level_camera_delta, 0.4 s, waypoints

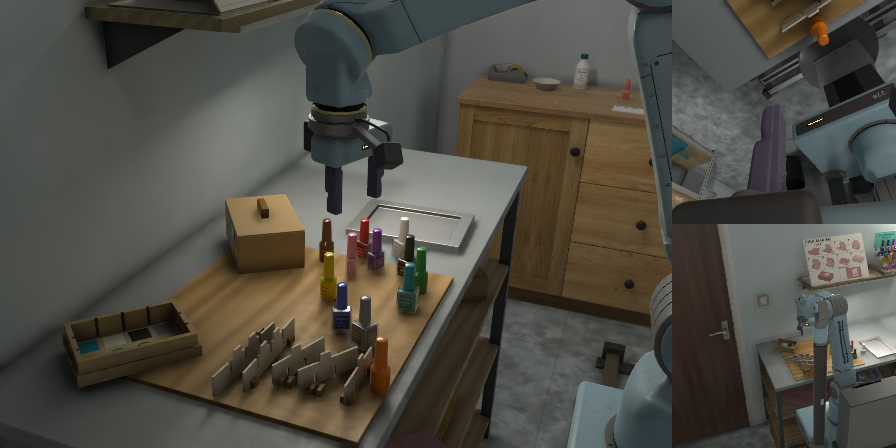R 9 343 832, 0 100 0, 67 0 74, 63. Base. Camera 634, 1 41 91, 100 -2 0

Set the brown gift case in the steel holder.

R423547518500568500458 B500500500
